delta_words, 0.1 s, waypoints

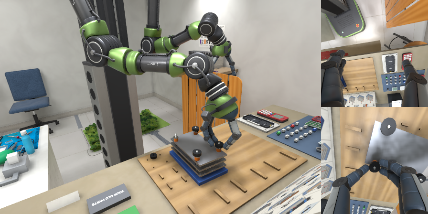R 157 321 487, 0 100 0, -74 0 67, 23, tips 0 -21 146, 12 19 146, -12 18 146. L 273 208 890, 0 100 0, 97 0 26, 126, tips 0 75 145, 12 -74 147, -12 -74 147. Base. Camera 429, -2 37 93, 100 7 0

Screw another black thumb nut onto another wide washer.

R left 1 tipaway 1 open 1t500500499i500500501m500502500 L left 1 tipaway 0 B500500500
